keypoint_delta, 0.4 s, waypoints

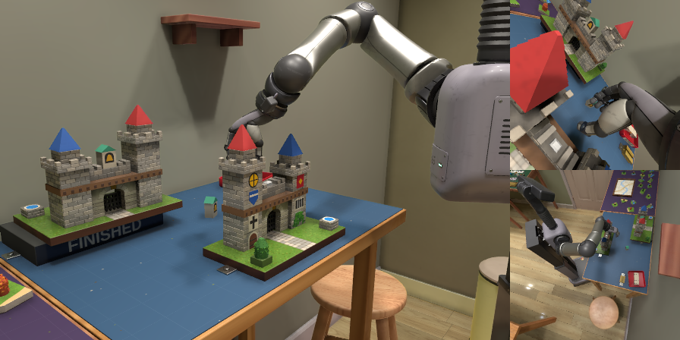R -21 193 857, -1 100 -3, -86 1 51, 39, tips 13 13 105, 17 64 105, 3 65 105, -11 66 102. Base. Camera 352, 0 24 97, 100 0 0

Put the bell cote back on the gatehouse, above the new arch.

R416592611503501521499499491t500501500i500500500m500499500r500500500 B500500500
